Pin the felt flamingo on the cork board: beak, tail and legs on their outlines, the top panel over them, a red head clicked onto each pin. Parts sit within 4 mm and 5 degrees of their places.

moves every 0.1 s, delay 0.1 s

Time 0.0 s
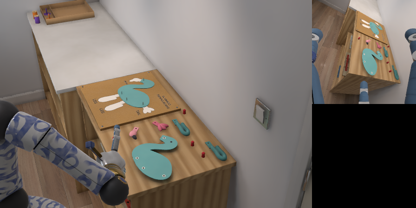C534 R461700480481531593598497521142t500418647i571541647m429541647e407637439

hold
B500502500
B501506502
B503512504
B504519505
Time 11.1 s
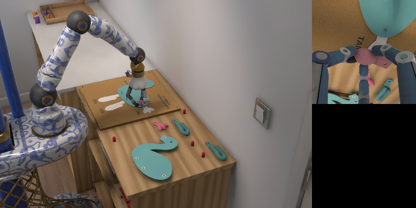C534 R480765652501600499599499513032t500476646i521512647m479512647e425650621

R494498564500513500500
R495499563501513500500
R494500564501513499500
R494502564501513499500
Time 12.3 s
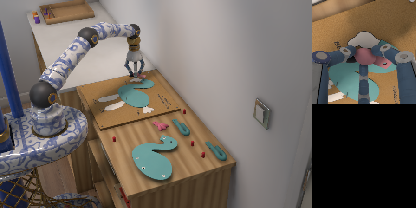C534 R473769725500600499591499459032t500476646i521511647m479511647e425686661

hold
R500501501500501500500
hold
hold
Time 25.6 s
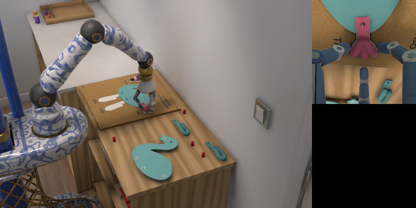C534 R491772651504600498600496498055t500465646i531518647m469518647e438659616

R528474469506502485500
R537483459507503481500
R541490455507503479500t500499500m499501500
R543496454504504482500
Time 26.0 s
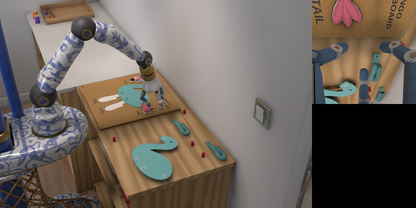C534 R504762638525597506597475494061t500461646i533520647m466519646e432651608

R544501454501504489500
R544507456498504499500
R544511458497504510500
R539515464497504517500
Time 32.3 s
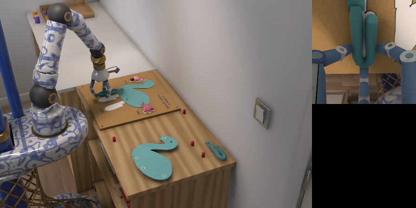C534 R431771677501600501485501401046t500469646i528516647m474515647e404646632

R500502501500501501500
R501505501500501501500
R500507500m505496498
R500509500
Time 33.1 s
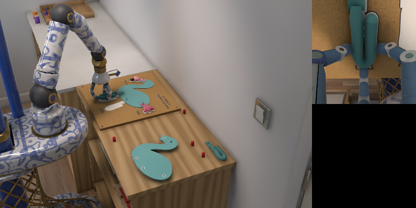C534 R431775678499600501484501401046t500469646i528515647m474515646e406648635

R500503500
R500501500
hold
hold
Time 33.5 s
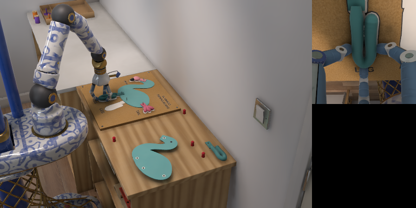C534 R431777678499600501484501401047t500468646i528516647m473515646e407649635

Rt500503499i497497499m502498499
Rt500501500i499500500m501500500
Rt500499500i501501500m499501500
Rt500498500i502501500m499501500
Rt500498500i502501500m498501500
Rt500497500i502501500m497501500
Rt500496500i504502500m495503500
Rt500496500
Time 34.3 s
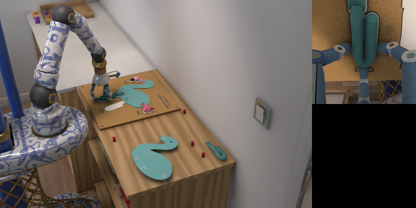C534 R431777678499600501484501401053t500465647i530517647m471517647e407649635

hold
hold
R500495500
R500487500
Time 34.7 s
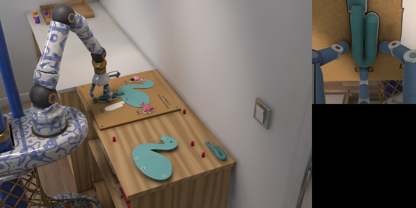C534 R431777678499600501484501401060t500462647i533519647m467519647e407649635

R499474499505500497500
R499461499513500492500
R498459498519500488500
R498469497522500486500
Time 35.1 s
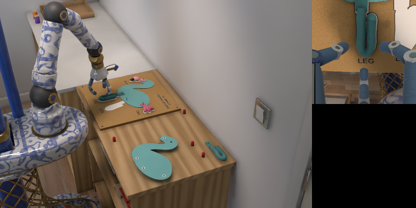C534 R431764678507599513485514402060t500462647i533519647m467519647e401643626

R499483498517500488500
R499493499509500494500
hold
hold
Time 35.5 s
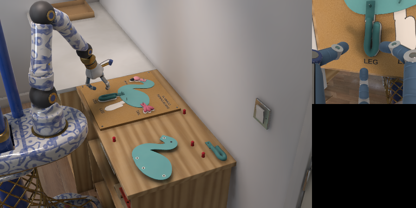C534 R431758678519593533488535407060t500462647i533519647m467519647e393637613

hold
B500498500
B500492500
B500483500
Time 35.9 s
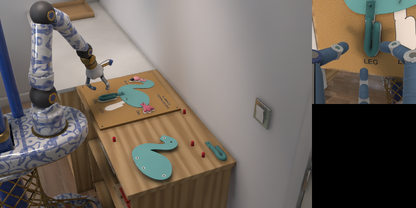C534 R431758677519593532488535407060t500462647i533519647m467519647e393637612

B500474501
B500465501
B500458501
B500451501
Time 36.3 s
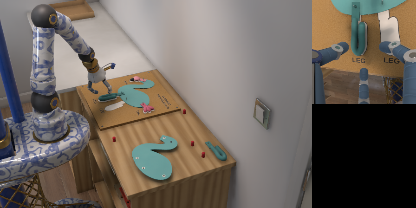C534 R435758667519593532488535407060t500462647i533519647m467519647e397637603

B501446501
B501442501
B500439501
B500438501
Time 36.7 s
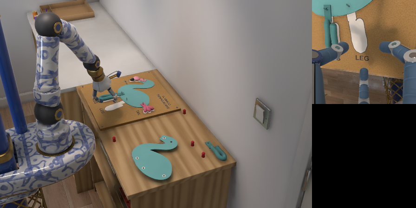C534 R444758646519593533488535407060t500462647i533519647m467519647e405637583

B500439501
B500441501
B500444501
B501447501
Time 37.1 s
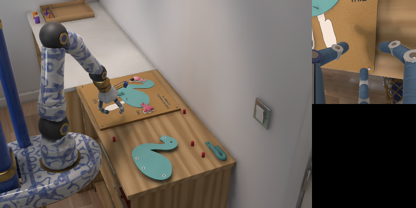C534 R453758623519593533489535407060t500462647i533519647m467519647e414637560

B501454501
B500461501
B500469501
B500477501
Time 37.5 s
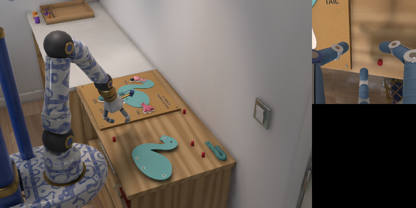C534 R460758606518593533489535407060t500462647i533519647m467519647e422637542

B500486500
hold
hold
hold
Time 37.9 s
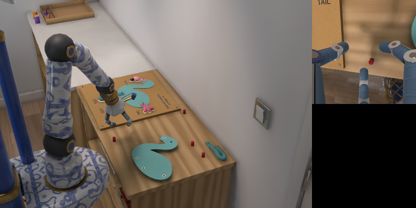C534 R462758601518593533489535407060t500462647i533519647m467519647e425637536

hold
R505500497500497498500t500499500i501501500m499501500
R510500496499494496500t500498500m498501500
R520499492498488492500
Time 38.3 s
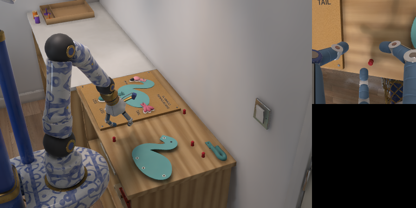C534 R463758601519592533492535407061t500461647i534519647m467519647e425637536

R529499489497484489500i501501500
R539499486497482485500
R545499484496481483500
R548499482495481481500
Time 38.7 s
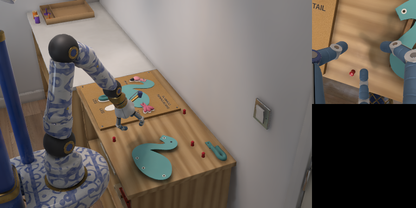C534 R476758596527590535519530407064t500460647i535520647m465520647e428638535

R549500482495481480500
R549501482495482479500
R549501482493483478500
R549500482489483481500
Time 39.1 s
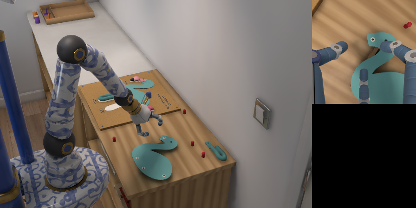C534 R497758590542582538550514415064t500460647i535520647m465520647e434639536

R550500483485484486500
R551502483483484490500
R550502483482484491500
R550502483483483492500
